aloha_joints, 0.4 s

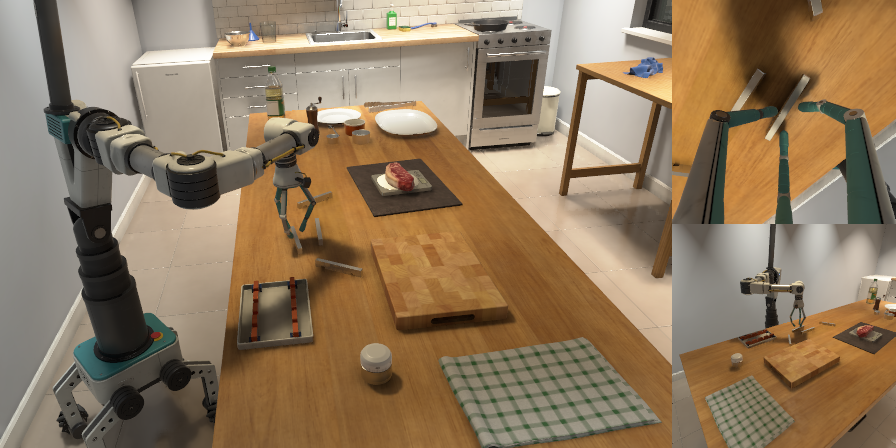R joints 98 93 -93 109 -92 87 45, 410 -472 44, 3 -2 -100, -87 49 -4, 41, tips 0 -18 199, 27 16 199, -27 16 199. Torso joints 261. Base. Camera -413 -1569 783, 59 66 -47, 73 -68 -4
[1.716, 1.628, -1.617, 1.899, -1.612, 1.525, 0.783, 0.23, 0.000, -0.018, 0.199, 0.027, 0.016, 0.199, -0.027, 0.016, 0.199, 0.261, 0.000, 0.000, 0.000]

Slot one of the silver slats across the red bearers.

[1.669, 1.630, -1.648, 1.886, -1.630, 1.447, 0.777, 0.23, 0.000, -0.018, 0.199, 0.027, 0.016, 0.199, -0.027, 0.015, 0.199, 0.261, 0.000, 0.000, 0.000]
